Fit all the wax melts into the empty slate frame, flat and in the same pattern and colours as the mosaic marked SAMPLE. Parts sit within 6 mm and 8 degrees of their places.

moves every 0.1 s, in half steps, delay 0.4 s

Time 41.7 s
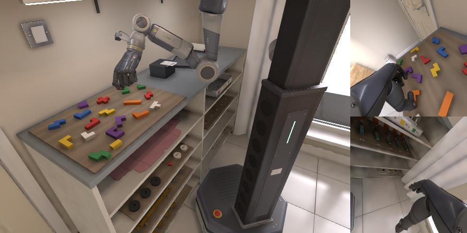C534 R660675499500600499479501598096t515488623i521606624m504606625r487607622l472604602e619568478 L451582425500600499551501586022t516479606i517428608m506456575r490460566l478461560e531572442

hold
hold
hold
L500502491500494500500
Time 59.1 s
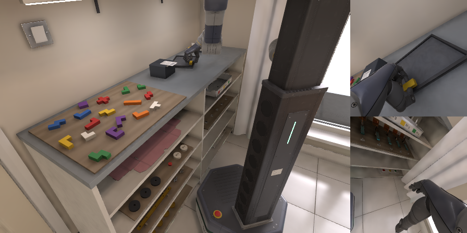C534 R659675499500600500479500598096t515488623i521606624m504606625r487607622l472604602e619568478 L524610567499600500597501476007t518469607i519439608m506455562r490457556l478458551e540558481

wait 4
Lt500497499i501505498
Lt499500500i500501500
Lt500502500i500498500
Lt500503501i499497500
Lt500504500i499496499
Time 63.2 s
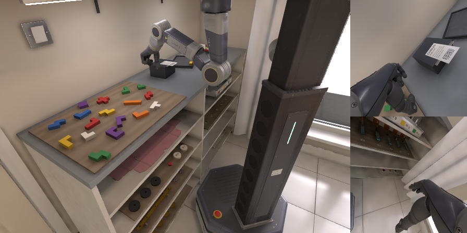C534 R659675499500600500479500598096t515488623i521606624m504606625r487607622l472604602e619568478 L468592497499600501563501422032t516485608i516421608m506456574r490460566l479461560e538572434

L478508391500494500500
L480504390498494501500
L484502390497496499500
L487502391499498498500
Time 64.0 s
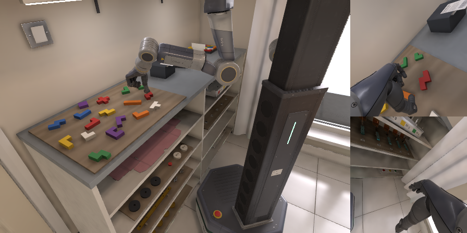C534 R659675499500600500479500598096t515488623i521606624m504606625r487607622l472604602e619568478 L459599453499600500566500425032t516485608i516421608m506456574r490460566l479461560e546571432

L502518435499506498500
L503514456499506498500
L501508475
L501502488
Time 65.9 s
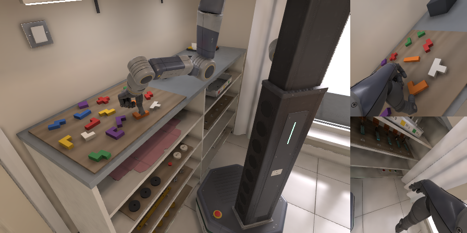C534 R659675499500600500479500598096t515488623i521606624m504606625r487607622l472604602e619568478 L457605419500600500563500422032t516485608i516421608m506456574r490460566l479461560e525572445

L499522498500504500500
L501526497500504500500
L501524497
L501516497
L502508499
hold
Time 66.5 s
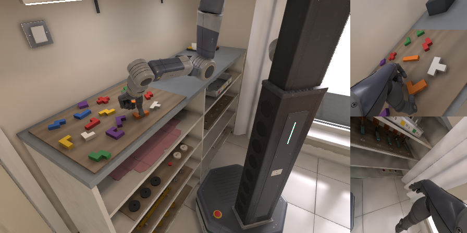C534 R659675499500600500479500598096t515488623i521606624m504606625r487607622l472604602e619568478 L457608419500600500562500421032t516485608i516421608m506456574r490460566l479461560e525572445

hold
hold
Lt501495499i501505500
hold
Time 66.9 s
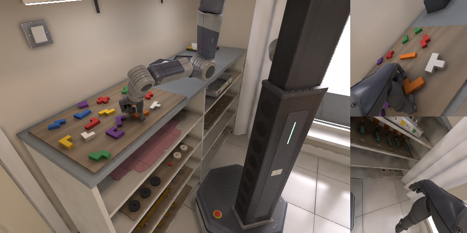C534 R659675499500600500479500598096t515488623i521606624m504606625r487607622l472604602e619568478 L457612419500600500561500421032t516485608i516421608m506456574r490460566l479461560e526572444

hold
Lt500496499i500505500
Li500505500
Lt500497500i500505500
Lt500501500i500502499
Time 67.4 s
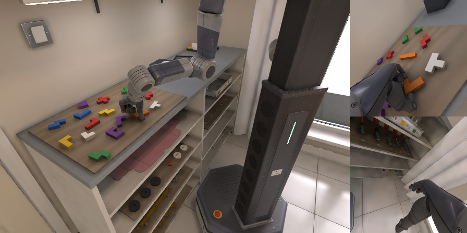C534 R659675499500600500479500598096t515488623i521606624m504606625r487607622l472604602e619568478 L457612419500600500561500421026t516482607i516425608m506456574r490460566l479461560e526572444

Lt500497499i501504498m500500498r500500498l500500498
Lt500493498i501507497m500500497r500500497l501500497
Lm500500497
L502492499t501492498i501508497m500500497r500500497l501499497
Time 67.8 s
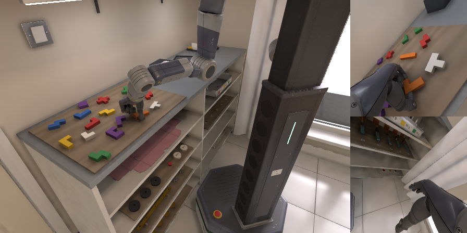C534 R659675499500600500479500598096t515488623i521606624m504606625r487607622l472604602e619568478 L457612419500600500561500421022t516479607i517429608m506456574r490460566l479461560e526572444

L502478499m500500497r500500497
L500468500t501492498m500500497l500500498
L500466500m500500497r500500497l500500498
L501474497
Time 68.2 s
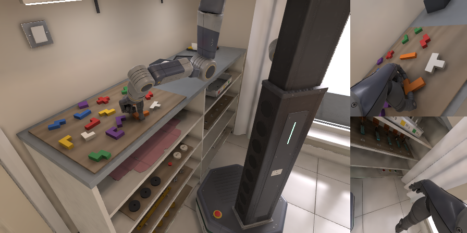C534 R659675499500600500479500598096t515488623i521606624m504606625r487607622l472604602e619568478 L457611419500600500561500421021t516479606i517429607m506456571r490460563l479461557e526572444

Lm500500497r500499497l500499498
hold
Lm500500497l500499498
Lm500499498r499499498
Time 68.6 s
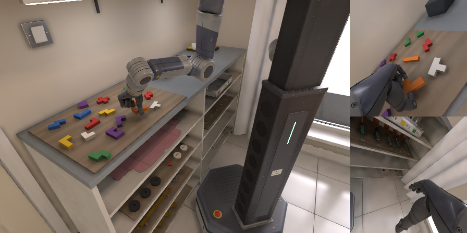C534 R659675499500600500479500598096t515488623i521606624m504606625r487607622l472604602e619568478 L457605419500600500561500421021t517479607i517429607m506456567r490460560l479460554e524572445

L502496508
L502490521500496500500
L503486543500494500500r500498499l500499500
L505482564500494500500
L507482583500494500500
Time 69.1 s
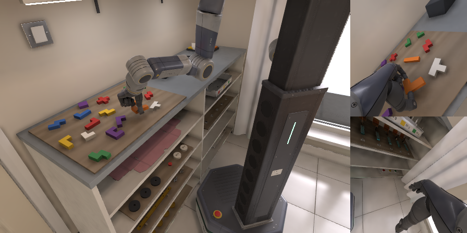C534 R659675499500600500479500598096t515488623i521606624m504606625r487607622l472604602e619568478 L457604418500600500561500421021t517479607i517429607m506456564r490459557l478459552e523571445

L509486596501494502500
L510490604503496501500
L510494608
L510496608
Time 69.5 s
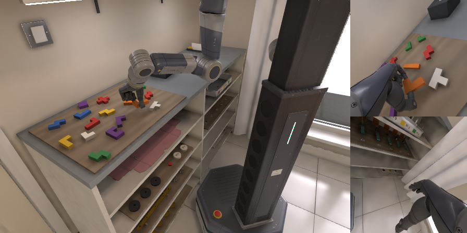C534 R659675499500600500479500598096t515488623i521606624m504606625r487607622l472604602e619568478 L457602428500600500564499423022t517479607i517429607m506455563r490457556l478458551e533572442

L515498608
R500500500 L517496608500502500500
L518492605
L521484603
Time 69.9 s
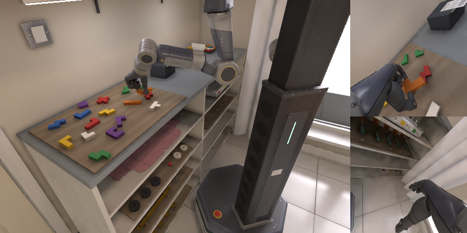C534 R659675499500600500479500598096t515488623i521606624m504606625r487607622l472604602e619568478 L459599451500600500566500425022t517479607i517429607m506455563r490457556l478458551e546572432

L527474600
L529464597
L532460593
L537462593502498499500
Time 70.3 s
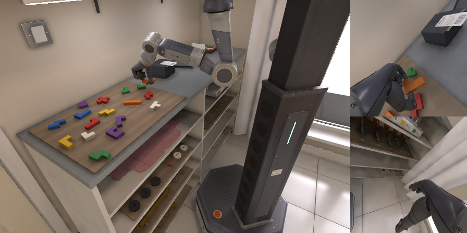C534 R659675499500600500479500598096t515488623i521606624m504606625r487607622l472604602e619568478 L462598476501600500566499425022t517479607i517429607m506455563r490457556l478458551e545571429

L541468593502496499500
L545478594502494499500
L550488594502492499500
L554492594500490500500
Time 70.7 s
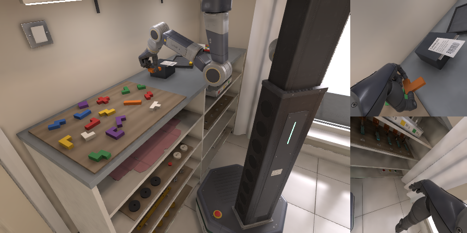C534 R659675499500600500479500598096t515488623i521606624m504606625r487607622l472604602e619568478 L468592498500600500566499425022t517479607i517429607m506455563r490457556l478458551e538572434

L558494592500488500500
L561496588502486499500
L563500585502484499500
L565504584500482500500
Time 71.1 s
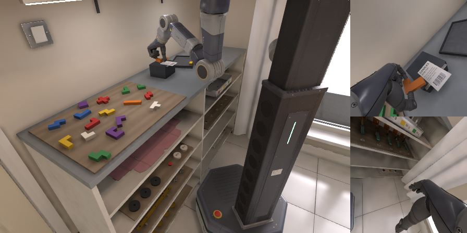C534 R659675499500600500479500598096t515488623i521606624m504606625r487607622l472604602e619568478 L478587520501600501569500428022t517479607i517429607m506455563r490457556l478458551e533572443

L569508582500478500500
L570514579503476501500
L569524578503476501500
L569534573502474499500
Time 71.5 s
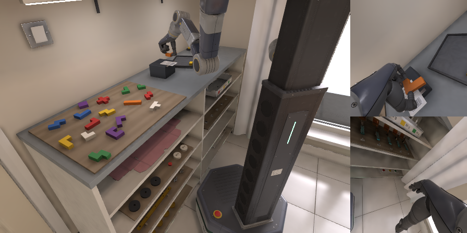C534 R659675499500600500479500598096t515488623i521606624m504606625r487607622l472604602e619568478 L491586540501600501576499436022t517479607i517429607m506455563r490457556l478458551e531570456

L569542569502472499500
L563544561502472499500
L551544551502476499500
L537540535502482499500
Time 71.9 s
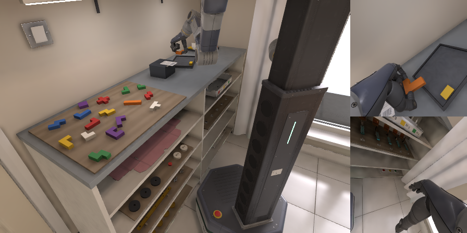C534 R659675499500600500479500598096t515488623i521606624m504606625r487607622l472604602e619568478 L507590559501600501587500450022t517479607i517429607m506455563r490457556l478458551e533565470

L523530520502488499500
L512516507
L504506500500498500500
hold
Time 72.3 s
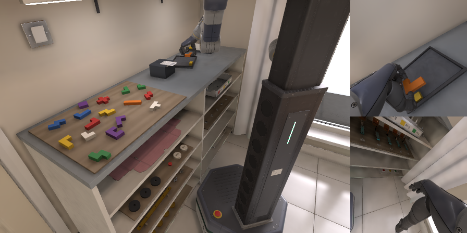C534 R659675499500600500479500598096t515488623i521606624m504606625r487607622l472604602e619568478 L519599572501600501594500467022t517479607i517429607m506455563r490457556l478458551e539555485

hold
hold
hold
hold
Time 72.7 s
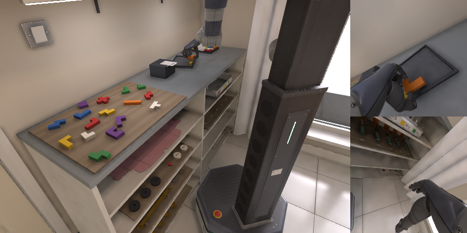C534 R659675499500600500479500598096t515488623i521606624m504606625r487607622l472604602e619568478 L524605577500600502597500475022t517479607i517429607m506455563r490457556l478458551e541551490

L498498496
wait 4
Lt499492497i501508498
hold
hold
L499502498499498498500
L497506499498498496500
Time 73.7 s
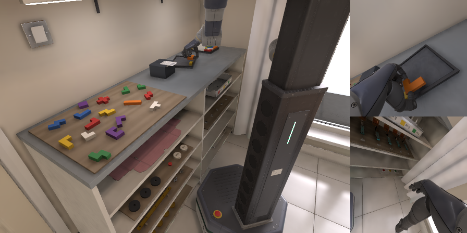C534 R659675499500600500479500598096t515488623i521606624m504606625r487607622l472604602e619568478 L524605577501600502597500475022t517479607i517429607m506455563r490457556l478458551e541551490

L497508499
L499506498
L501506497
L500506496
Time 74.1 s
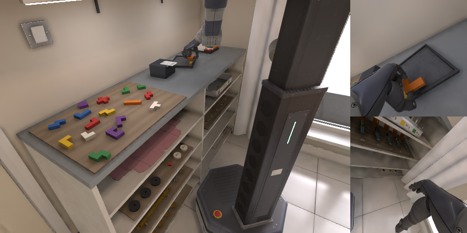C534 R659675499500600500479500598096t515488623i521606624m504606625r487607622l472604602e619568478 L524605577501600501597499475021t516478606i517429608m506455563r490457556l478458551e541550490

L499506494
L497508493
L497508495
L500508496
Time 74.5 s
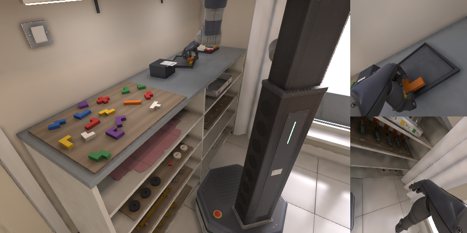C534 R659675499500600500479500598096t515488623i521606624m504606625r487607622l472604602e619568478 L524607577502600501597498475021t516478606i517429608m506455563r490457556l478458551e541550490

L501506497
L501504497
L501502497
hold
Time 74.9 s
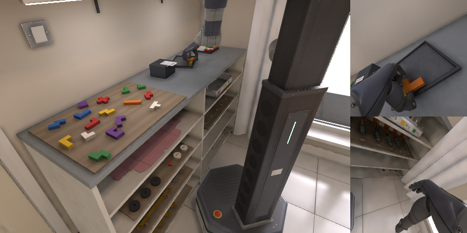C534 R659675499500600500479500598096t515488623i521606624m504606625r487607622l472604602e619568478 L523609576502600501597498475021t516478606i517429608m506455563r490457556l478458551e541550490

hold
hold
hold
hold
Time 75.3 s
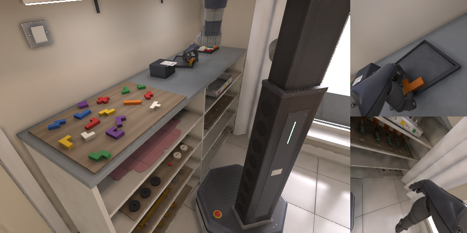C534 R659675499500600500479500598096t515488623i521606624m504606625r487607622l472604602e619568478 L523610576502600501597498475021t516478606i517429608m506455563r490457556l478458551e541550490

hold
Lt501496499i501505499
Lt500501500i500501500
Lt500502500i500499500
Lt499503500i499497500
Lt498503500i500496500
Lt499505501i499494500m500501503r500501502l500501501
Lt500503500m500500506r500504503l501502505
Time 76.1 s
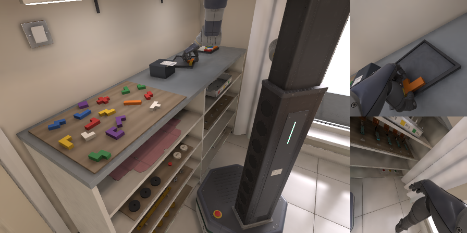C534 R659675499500600500479500598096t515488623i521606624m504606625r487607622l472604602e619568478 L524610576502600501597498475022t516479607i517428608m506455563r490457556l478458551e541550490

Li500498499m500500506r500501505l500501503
Lm500500506r500501503l501501505
Lm500501505r500499505l501501504
Lm500501504
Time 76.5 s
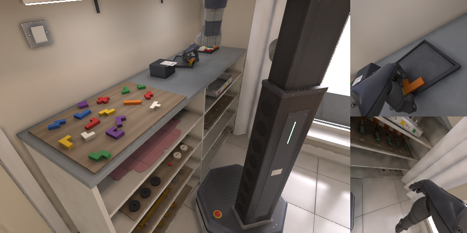C534 R659675499500600500479500598096t515488623i521606624m504606625r487607622l472604602e619568478 L524610576502600501597498475029t515483607i516423608m506456565r490458557l478459552e541550490

Lt501500500r500499503l500501502
Lr500500502l500500501
Ll500500501
hold
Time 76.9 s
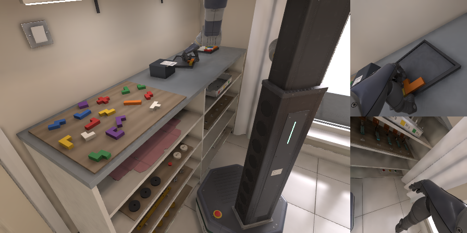C534 R659675499500600500479500598096t515488623i521606624m504606625r487607622l472604602e619568478 L524610576502600501597498475030t515484607i516422608m506456572r490459562l479461558e541550490

L498490496t500501501i500499501r500501501
L497476495500502500500t500502501
L487460491500506500500t500501501
L470446479500514500500
L450442466500524500500
L433446453500532500500
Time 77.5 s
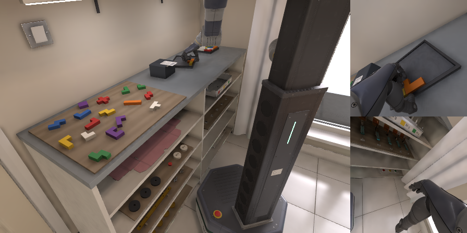C534 R659675499500600500479500598096t515488623i521606624m504606625r487607622l472604602e619568478 L523610576502600501597498475030t516484607i516422608m506457574r490459565l478461559e541551490

L422450445500536500500
L420454441501536502500
L421462438501534502500
L421474434500532500500
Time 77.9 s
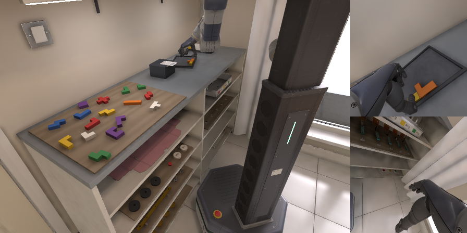C534 R659675499500600500479500598096t515488623i521606624m504606625r487607622l472604602e619568478 L517599572502600501594498465031t516485608i516421608m506457574r490460566l479461559e538557483

L421484429498530501500
L421492425498530501500
L426498420500528500500
L429500419500524500500
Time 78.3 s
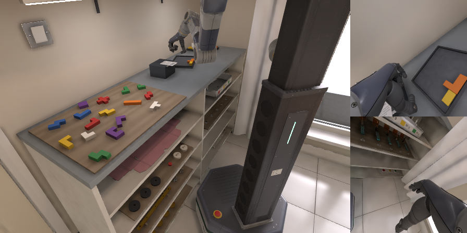C534 R659675499500600500479500598096t515488623i521606624m504606625r487607622l472604602e619568478 L500589559502600501581499441031t516485608i516421608m506457574r490460566l479461559e531565469

L435500416501522502500
L437500413501522502500
L440502409500520500500
L444504407498520501500
